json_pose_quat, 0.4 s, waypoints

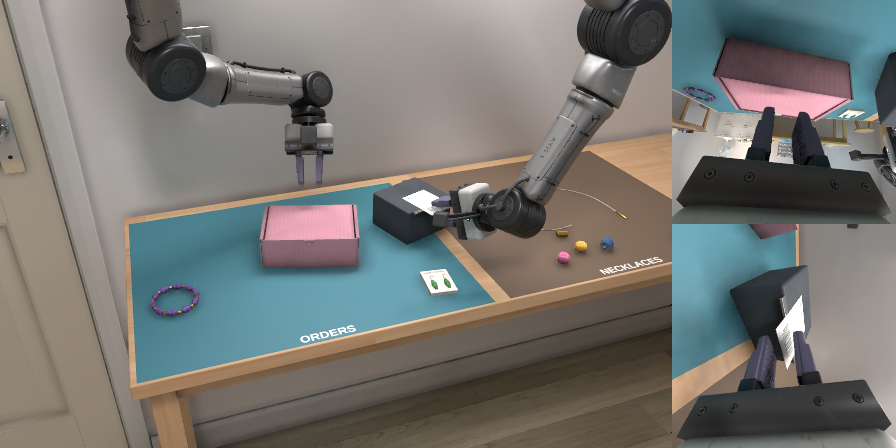R 177 -231 78, 78 50 -37, 31 20 93, 24. L 258 25 120, -57 4 -82, -6 -100 0, 24. Base. Camera -804 52 650, 85 -6 -52, -8 -100 -1
{"right": {"position": [0.177, -0.231, 0.078], "rotation": [0.268, 0.397, 0.727, 0.491], "gripper": 0.024}, "left": {"position": [0.258, 0.025, 0.120], "rotation": [0.009, -0.954, 0.029, 0.299], "gripper": 0.024}, "base": [0.000, 0.000, 0.000]}

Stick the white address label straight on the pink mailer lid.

{"right": {"position": [0.184, -0.226, 0.082], "rotation": [0.268, 0.398, 0.727, 0.491], "gripper": 0.000}}
